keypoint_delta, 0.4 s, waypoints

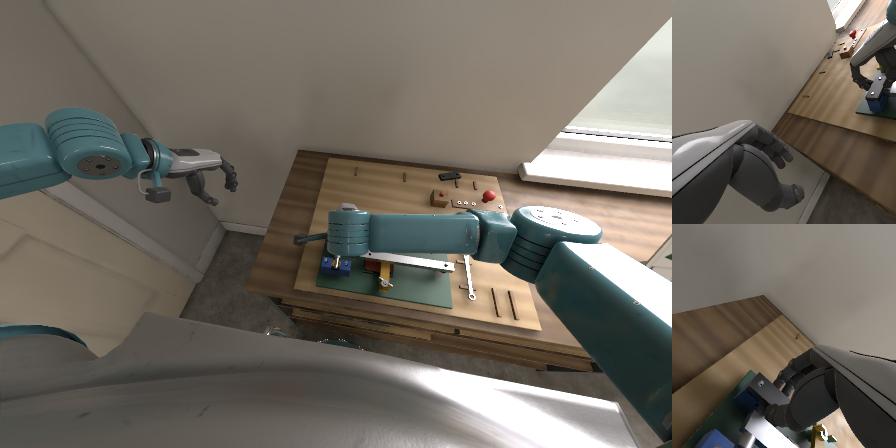R 19 502 285, -1 100 0, 16 0 99, 21, tips 16 27 125, 24 63 125, 6 63 125. L -257 388 329, 0 100 0, -49 0 -87, 33, tips 15 -23 124, 23 -70 126, 7 -71 126. Base. Camera 588, 0 84 53, 100 0 0

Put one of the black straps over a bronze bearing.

R500504500502500515497500486t501518495i498492498m499493497 L500500500502500504497500496t500500500i500500500m500500500 B500500500
